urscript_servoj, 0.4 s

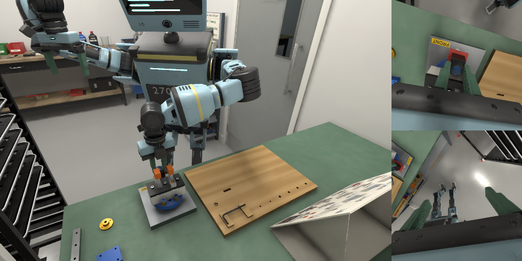R joints 138 47 -84 98 118 -115 58, 410 -257 410, 0 0 -100, 0 -100 0, 110. L joints 115 18 -106 86 -81 77 105, 506 66 112, 0 0 -100, -63 77 0, 25. Torso joints 480. Base. Camera 1008 296 603, -83 -16 -53, -19 98 0
servoj([2.4067, 0.8208, -1.4608, 1.7069, 2.0511, -2.0054, 1.0158]) # right
rq_move(0) # right
servoj([2.0054, 0.3146, -1.8542, 1.5054, -1.4097, 1.3492, 1.8393]) # left
rq_move(197) # left
set_torso([0.480])
set_base([0.000, 0.000, 0.0000])

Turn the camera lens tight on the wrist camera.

servoj([2.4106, 0.8205, -1.4589, 1.7063, 2.0525, -2.0076, 1.0168]) # right
servoj([2.0156, 0.3142, -1.8614, 1.5085, -1.4030, 1.3441, 1.6323]) # left
rq_move(206) # left
set_base([0.000, 0.000, 0.0001])
